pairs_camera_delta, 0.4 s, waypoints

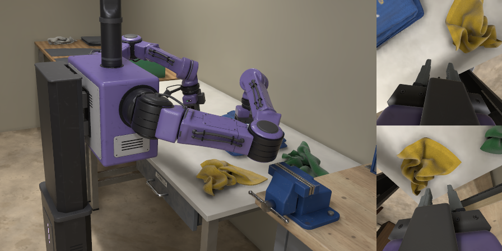R 203 54 1454, -6 93 36, 99 1 13, 40. L 30 -9 1595, 16 91 37, -21 40 -89, 41. Base. Camera 1546, 5 -93 -37

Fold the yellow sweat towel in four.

R: position x=+44 y=+57 z=+51 rotation rx=+0.4 ry=-26.9 rz=-8.0 | L: position x=-1 y=+70 z=-23 rotation rx=-2.4 ry=-2.1 rz=-17.7 | base forward=+0 left=+0 turn_left=+0.0
